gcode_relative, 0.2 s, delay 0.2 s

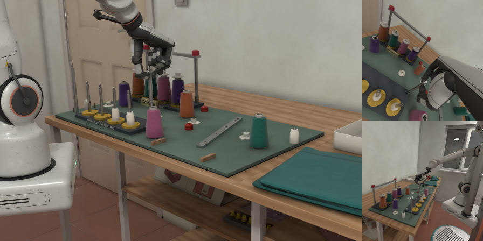R 426 317 168, -1 0 -100, 82 58 0, 0, tips 24 52 154, 26 81 156, 9 64 89, -15 61 79, -31 60 72. Base. Camera 281 -1173 466, 15 95 -28, 99 -17 -3

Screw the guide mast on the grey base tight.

G91 G1 X-0.7 Y-0.4 Z0.0 A0.0 B-0.4 C-8.1 S0.0
